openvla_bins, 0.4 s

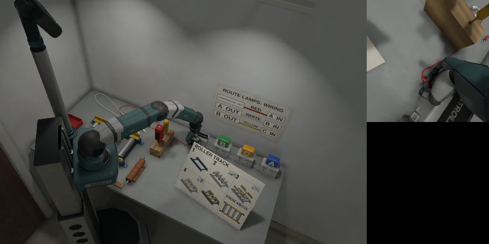R 86 156 1832, 50 73 47, -79 16 60, 0, tips 22 36 106, 19 56 108, 7 45 63. Base. Camera 1473, 7 -67 -73

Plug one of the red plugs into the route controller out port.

127 130 125 128 129 129 0 127 127 128 128 128 128 128 128 128 128 128 128
